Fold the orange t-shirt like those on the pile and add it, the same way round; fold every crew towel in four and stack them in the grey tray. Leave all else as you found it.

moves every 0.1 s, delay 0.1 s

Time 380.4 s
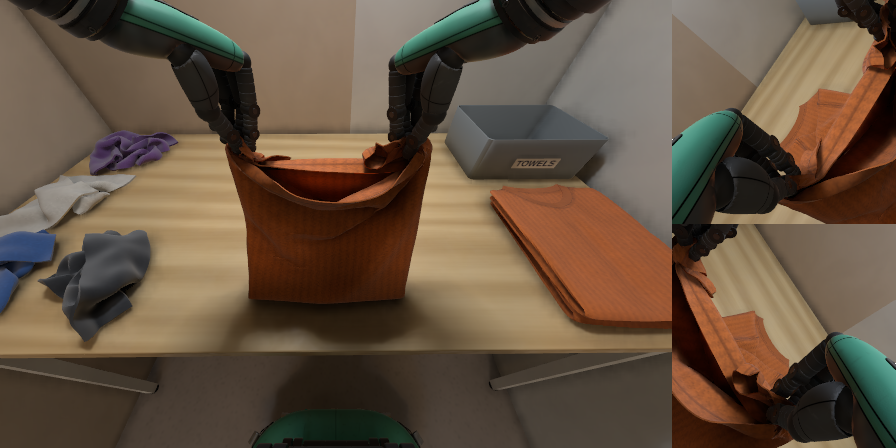C548 R522535313499600503448497585000t515538625i522553627m501552625r487549623l472549609e607531275 L472535312502600503450503413000t513457624i522447626m501447626r487453622l473451609e391535270 E500534

hold
hold
hold
hold
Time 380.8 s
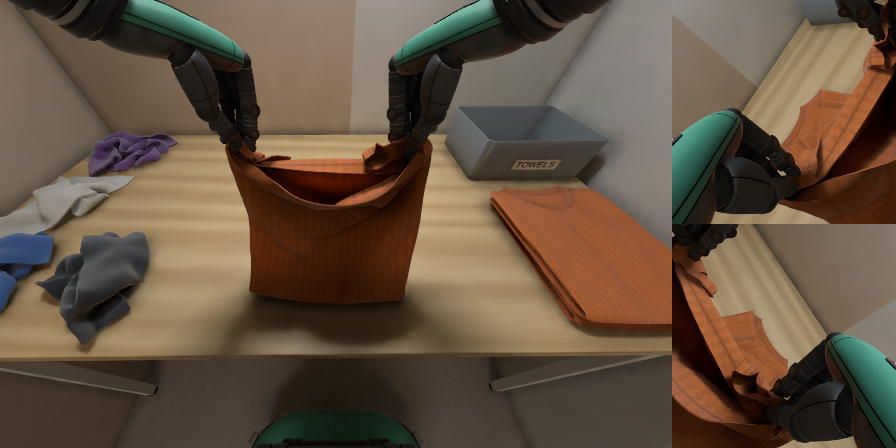C548 R522535313499600503448496585000t515538625i522553627m501552625r487549623l472549609e607531275 L472535312502600503450504413000t513457624i522447626m501447626r487453622l473451609e391535270 E500534

hold
hold
hold
hold
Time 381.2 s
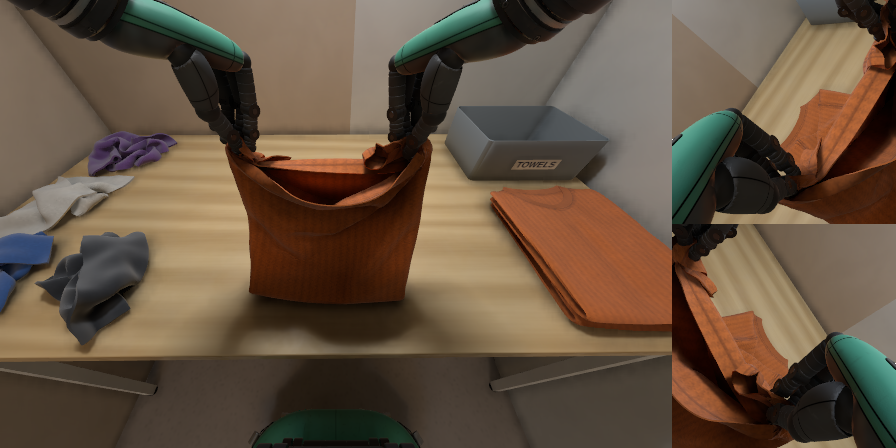C548 R522535313499600503448497585000t515538625i522553627m501552625r487549623l472549609e607531275 L472535312502600503450504413000t513457624i522447626m501447626r487453622l473451609e391535270 E500534

R500500500 L500500500
R500501502 L500501502
R500502505 L500502505
R500504510501500500500 L499504510501500500500
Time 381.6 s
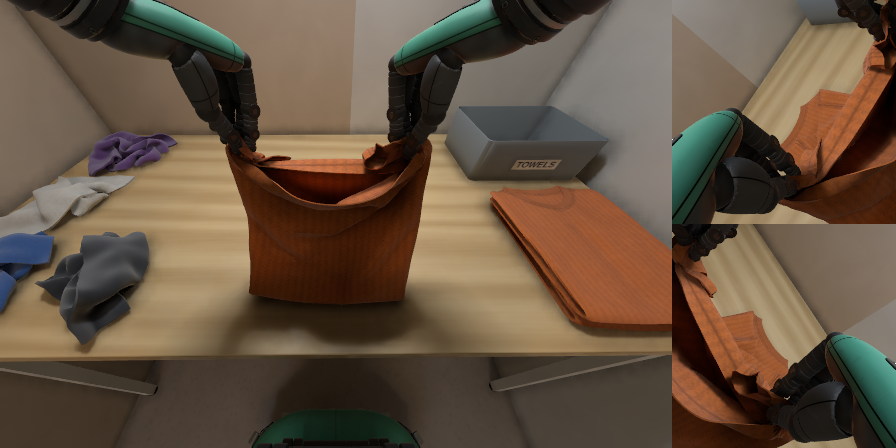C548 R522535313499600503448497585000t515538625i522553627m501552625r487549623l472549609e607531275 L472535313502600503450504413000t513457624i522447626m501447626r487453622l473451609e391535270 E500534

R500507515502500501500 L499507516502500499500
R499511520502501501500 L499511522
R500514525502501502500 L499514526502501499500
R500517529503501502500 L499517530503501499500
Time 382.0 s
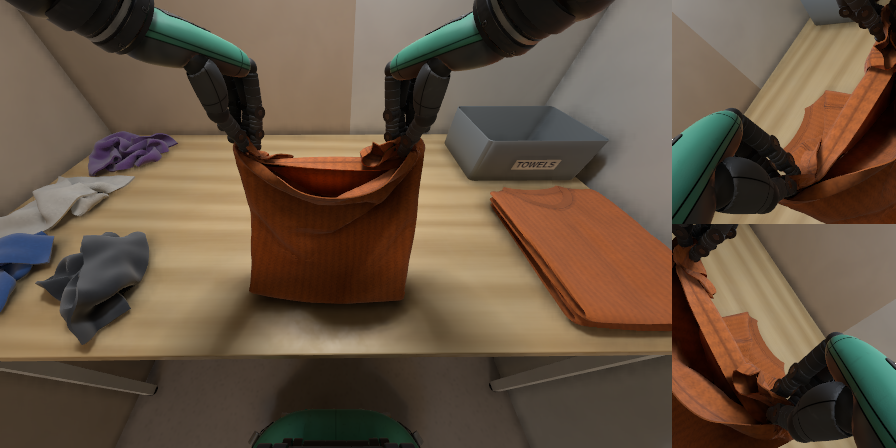C548 R522538319498600505448495586000t515538625i522553627m501552625r487549623l472549609e607533276 L472538319503600505450505413000t513457624i522447626m501447626r487453622l473451609e392537270 E500534

R500520532503501502500 L498520532504501498500
R499522532503501502500 L498522533
R500523532503501502500 L498523533503500498500
R500524531504501502500 L499523532504500498500
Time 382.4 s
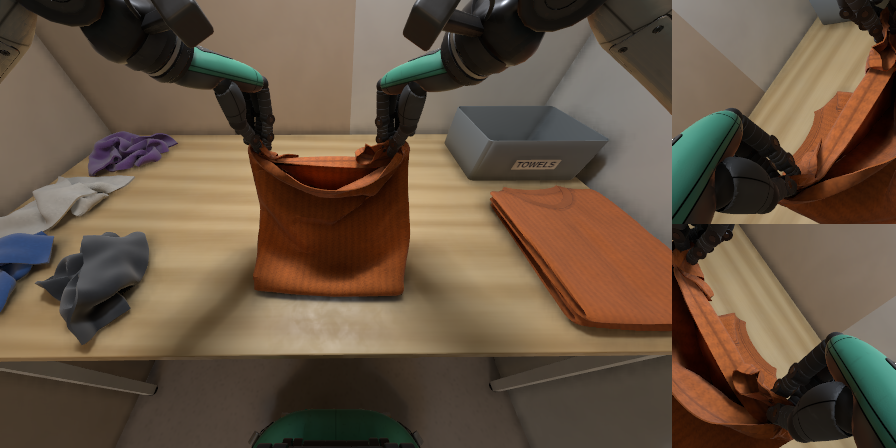C548 R521546332495600508450491586000t515538625i522553627m501552625r487549623l472549609e606538276 L471546332505600508449509415000t513457624i522447626m501447626r487453622l473451609e393542271 E500534

R500525530 L500524531504501499500
R500526528502501501500e496509502 L500526530
R500527528 L500527529
R500529528 L500529529
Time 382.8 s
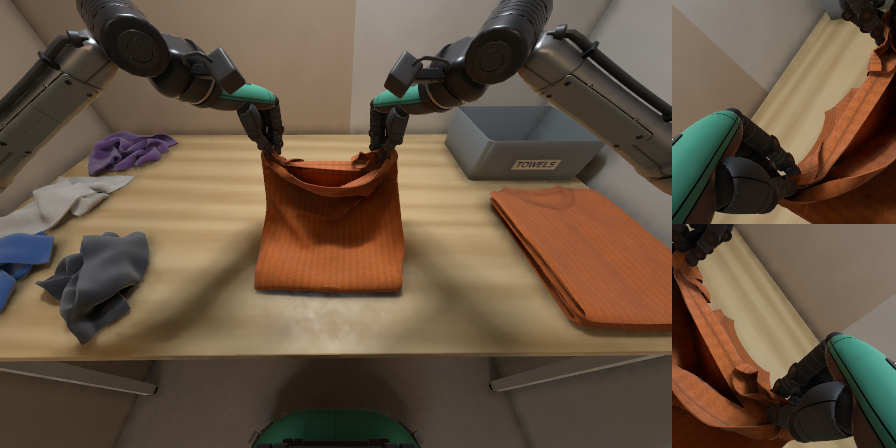C548 R521556344493599511451487586000t515538625i522553627m501552625r487549623l472549609e604543277 L471556345506599511448513415000t513457624i522447626m501447626r487453622l473451609e395547272 E500534

R500530527 L500530528
R500531525 L500531527e508509504
R500532524 L500532525e508508504
R500532522 L500533523
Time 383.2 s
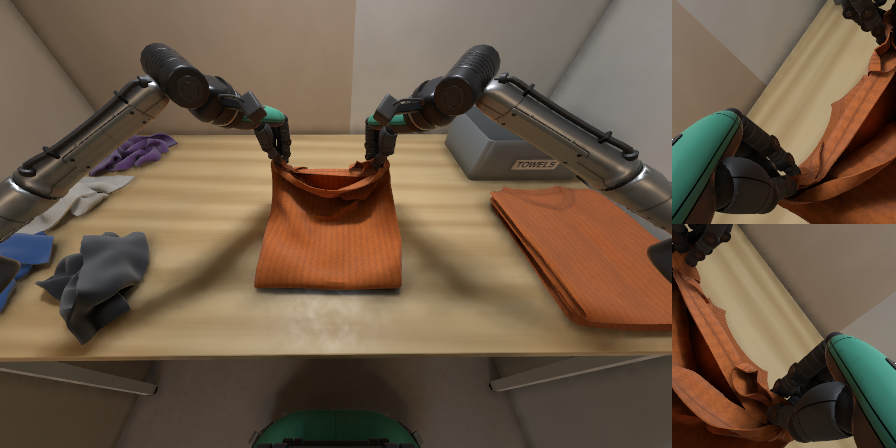C548 R521568355493599511451487586000t515538625i522553627m501552625r487549623l472549609e601547279 L471568356507599511448513415000t513457624i522447626m501447626r487453622l473451609e399551274 E500534

R500533520 L500533520
R500531516 L499531517
R500529513 L499529513
R499523510 L499524510
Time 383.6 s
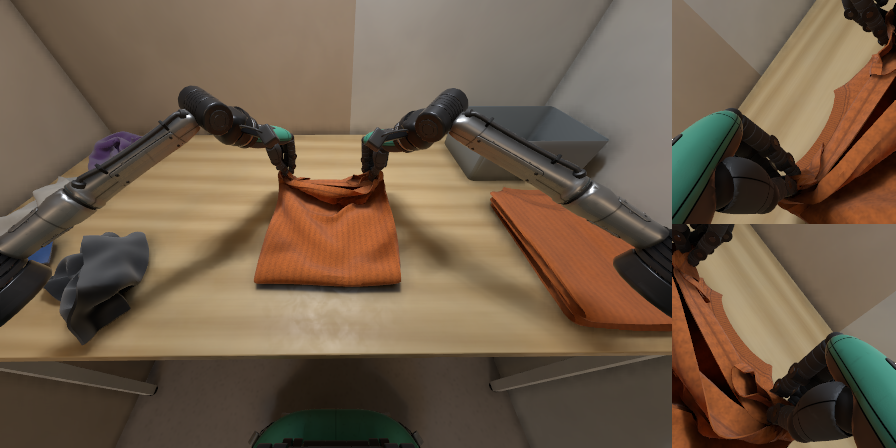C548 R521582364493599511451487586000t515538625i522553627m501552625r487549623l472549609e597552280 L471582365507599511448513415000t513457624i522447626m501447626r487453622l473451609e403555276 E500534

R500519507 L500519507
R500512504 L500513504
R500508502 L500507502
L500503501
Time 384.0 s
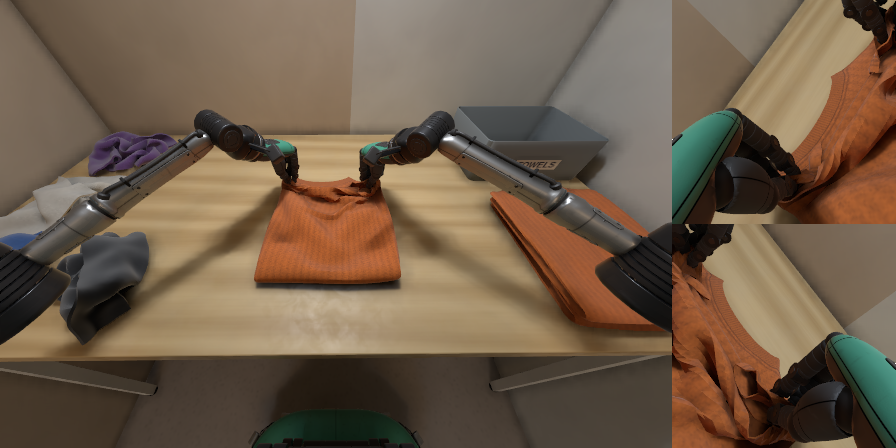C548 R521590367493599512451486586000t515538625i522553627m501552625r487549623l472549609e595556280 L471590368507599512448514416000t513457624i522447626m501447626r487453622l473451609e405558276 E500534

hold
hold
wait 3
Rt506544475i497474487m504489494r500500499l500502501 Lt508461477i497521489m503512493r500498500l499499500
R500500500t503522490i499493497m502500498r500508500l498510502 Lt505482491i498505496m502500497r499488501l497491501
